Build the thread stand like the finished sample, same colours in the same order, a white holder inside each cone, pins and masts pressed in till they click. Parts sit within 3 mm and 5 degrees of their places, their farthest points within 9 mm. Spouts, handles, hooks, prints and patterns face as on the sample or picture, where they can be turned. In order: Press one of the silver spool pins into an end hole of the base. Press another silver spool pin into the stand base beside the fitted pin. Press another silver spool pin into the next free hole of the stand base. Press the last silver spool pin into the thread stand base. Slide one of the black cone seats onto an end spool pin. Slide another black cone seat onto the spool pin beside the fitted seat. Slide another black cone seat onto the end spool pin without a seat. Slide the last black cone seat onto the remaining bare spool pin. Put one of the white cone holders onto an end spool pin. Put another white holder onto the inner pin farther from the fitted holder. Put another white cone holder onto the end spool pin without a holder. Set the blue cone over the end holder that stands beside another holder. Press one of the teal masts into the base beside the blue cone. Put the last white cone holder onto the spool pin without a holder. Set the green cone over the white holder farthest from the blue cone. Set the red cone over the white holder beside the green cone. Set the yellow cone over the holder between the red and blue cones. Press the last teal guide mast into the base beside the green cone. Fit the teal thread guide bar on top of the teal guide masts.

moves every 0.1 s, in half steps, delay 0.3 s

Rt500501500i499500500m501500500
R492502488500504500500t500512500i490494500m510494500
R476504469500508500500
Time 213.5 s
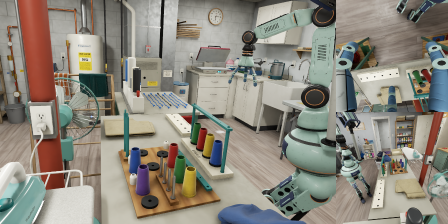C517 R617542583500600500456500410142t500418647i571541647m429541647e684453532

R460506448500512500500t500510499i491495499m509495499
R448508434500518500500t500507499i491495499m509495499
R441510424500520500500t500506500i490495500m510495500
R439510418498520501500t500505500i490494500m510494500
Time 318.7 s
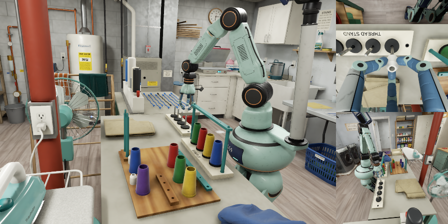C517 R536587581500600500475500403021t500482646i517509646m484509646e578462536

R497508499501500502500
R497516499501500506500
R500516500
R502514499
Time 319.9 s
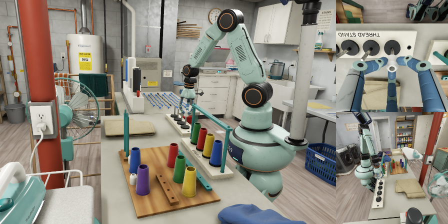C517 R536593581497600500475500403021t500482646i517509646m484509646e576464538

R500562500i488495495m513491493
R500550500
R500536500t500508497i491496496m510493495
R500518500500502500500t500503499i497498499m504498498
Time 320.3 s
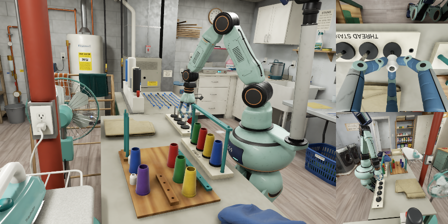C517 R535603581497600500475500403021t500482646i517509646m484509646e569469544

R500504500500506500500t500499500i501500500m499501500
Rt500497500i503501500m498502500
hold
hold
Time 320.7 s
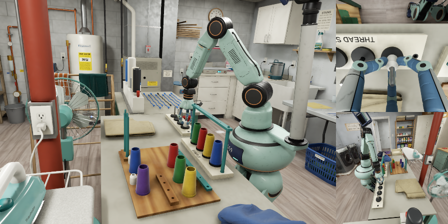C517 R535610581497600500473500404023t500481646i517510646m483510647e566472546

Rt500499500i499500500m498501500
R500496500t500495500i503502500m495502500
R500474500
R498450496m497502500
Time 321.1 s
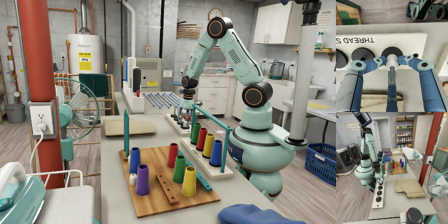C517 R535610581497600500473500404027t500479646i519511646m482511647e566472546

R486426485500496500500i502501501
R474414473500492500500t500498500i502501501m499501500
R460420457500490500500m499501500
R446430442500488500500
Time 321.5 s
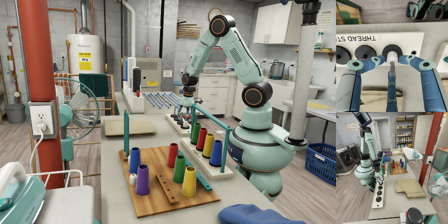C517 R535602580497600500473500404035t500474646i522513646m478513647e571466540

R438446430499486498500
R433460424499484498500
R433472421500482500500
R435480416498482501500
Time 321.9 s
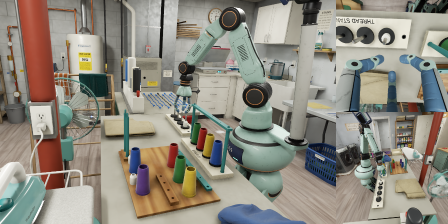C517 R523583567498600501483500401038t500472646i523513647m477514647e577461530

R435486411498484501500
R437492410500484500500
R441496409499482498500
R444498407497482499500
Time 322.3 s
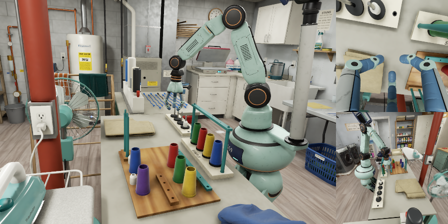C517 R511579551498600501494501400039t500472646i523513647m477514647e575462524

R449502407498482501500
R450502404498482501500
R453502401498482501500
R454502400498482501500
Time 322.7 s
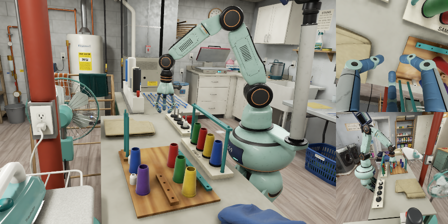C517 R498578530499600501508501400039t500472646i523513647m476514647e569465518

R458502398498484501500
R462502398498484501500
R466502397498482501500
R468502396500482500500
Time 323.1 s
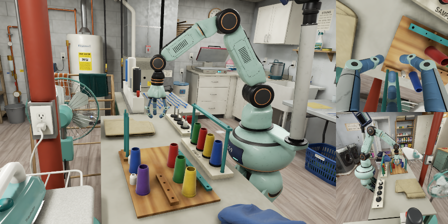C517 R488578507499600501521501402039t500472646i523513647m476514647e562470511

R471506397499482498500
R473510393497482499500
R476512394498484501500
R480516394498484501500
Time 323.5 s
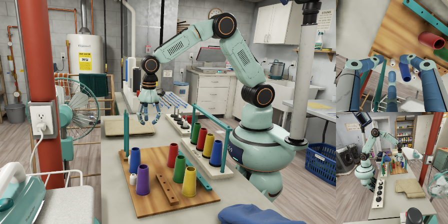C517 R480579481500600501536501407039t500472646i523513647m476514647e555476501

R485524394498482501500
R487532398500482500500
R489544403500484500500
R493556410498486501500
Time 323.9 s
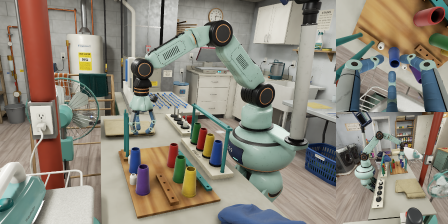C517 R476583457500600500548500412039t500472646i523513647m476514647e549485490

R496568431498490501500
R497576453498492501500
R497568475
R500554491
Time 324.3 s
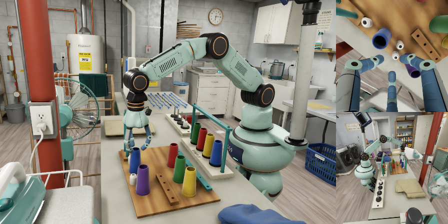C517 R475595438500600501557500418039t500472646i523513647m476514647e544499479

R500528500
R501510502
R500500500
hold
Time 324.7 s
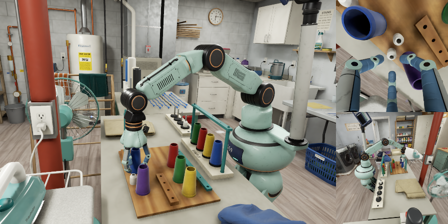C517 R475607435500600500558500419039t500472646i523513647m476514647e542506476

hold
hold
R498520501
R498540501t500505500i495497500m505497500
R500544500
